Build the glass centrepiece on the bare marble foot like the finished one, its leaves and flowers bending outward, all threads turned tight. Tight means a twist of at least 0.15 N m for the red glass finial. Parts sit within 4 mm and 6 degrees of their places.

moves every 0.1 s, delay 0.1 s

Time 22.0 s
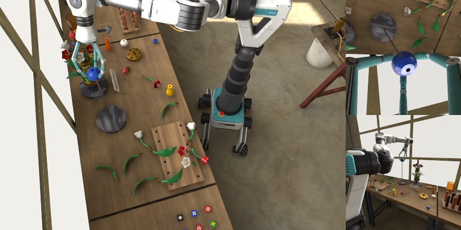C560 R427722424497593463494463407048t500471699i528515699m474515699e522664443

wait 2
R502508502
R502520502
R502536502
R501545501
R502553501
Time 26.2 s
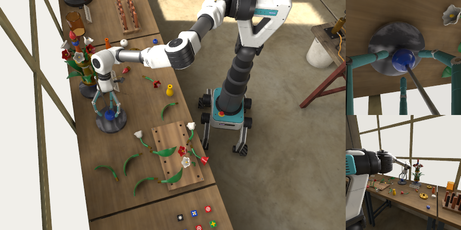C560 R427803425497593463494463407073t500457699i537521700m463521699e515701434

R530470555t500486500i512507500m488507500
R540471561t500484500i515509500m486508500
R542474566
R539478570
R535483574502500499500
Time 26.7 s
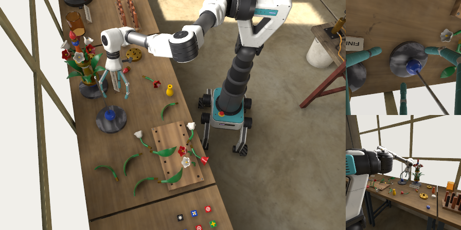C560 R437790446496593463494463407105t500441699i551529700m449529700e519691433

R530487576
R526491578
R521495579502500499500
R516499581
R511503581502500499500
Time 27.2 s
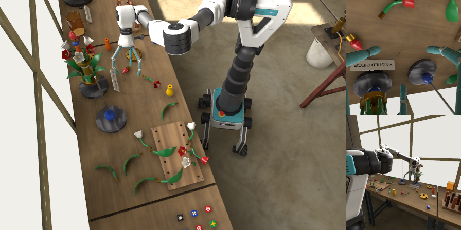C560 R451784481496593464494464407111t500438699i554531700m447531699e511688439

R507508581502500499500
R502513580502500499500
R498518579503500500500
R495524573503500500500
R493529563
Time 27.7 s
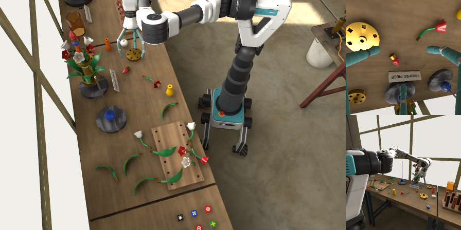C560 R453788512497594466493466406111t500438699i554531700m447531699e489692458

R494532547502500500500
R495530531
R498521516
hold
R501501502501500500500
